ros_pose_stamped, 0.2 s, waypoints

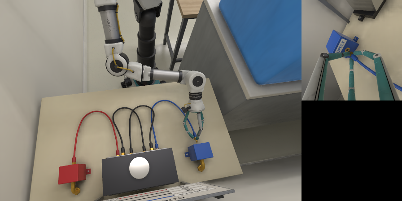R 703 -47 918, 73 -21 -65, -62 17 -76, 14, tips 0 -13 199, 13 6 199, -12 6 199. Base. Camera 731 -354 1716, -35 21 -91, 42 90 5
pose: {position: {x: 0.7027, y: -0.0469, z: 0.9181}, orientation: {x: -0.548, y: 0.723, z: -0.335, w: 0.253}}
gripper: {position: 0.0143}
thumb: {thumb_x: 0.0000, thumb_y: -0.0128, thumb_z: 0.1987}
index: {index_x: 0.0129, index_y: 0.0061, index_z: 0.1990}
middle: {middle_x: -0.0121, middle_y: 0.0061, middle_z: 0.1991}
base: {forward: 0.0000, left: 0.0000, turn_left: 0.000}

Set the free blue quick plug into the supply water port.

pose: {position: {x: 0.7135, y: -0.0520, z: 0.9161}, orientation: {x: -0.548, y: 0.722, z: -0.335, w: 0.255}}
gripper: {position: 0.0007}
thumb: {thumb_x: 0.0000, thumb_y: -0.0122, thumb_z: 0.1980}
index: {index_x: 0.0040, index_y: 0.0042, index_z: 0.1960}
middle: {middle_x: -0.0044, middle_y: 0.0034, middle_z: 0.1961}
base: {forward: 0.0000, left: -0.0005, turn_left: 0.000}
